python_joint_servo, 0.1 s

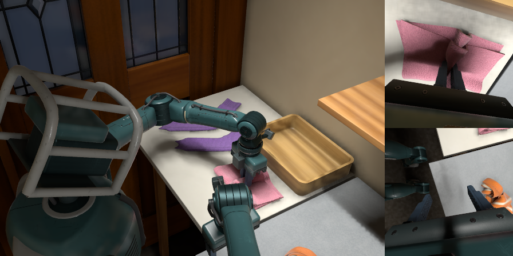R joints 132 40 -107 125 -61 67 -25, 343 -75 956, 12 25 -96, 96 21 17, 80. L joints 82 41 -74 92 84 -101 63, 500 207 839, 1 0 -100, 24 -97 0, 9. Torso joints 244. Base. Camera 107 -611 1731, 21 76 -61, 96 -27 0
right.servo_j([2.311, 0.699, -1.863, 2.176, -1.066, 1.176, -0.429])
right.gripper.move(0.080)
left.servo_j([1.438, 0.721, -1.297, 1.612, 1.472, -1.759, 1.107])
left.gripper.move(0.009)
torso.move(0.244)
base.move(0.000, 0.000, 0.000)

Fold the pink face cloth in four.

right.servo_j([2.311, 0.698, -1.863, 2.173, -1.065, 1.177, -0.430])
left.servo_j([1.429, 0.727, -1.300, 1.619, 1.466, -1.750, 1.107])
left.gripper.move(0.005)
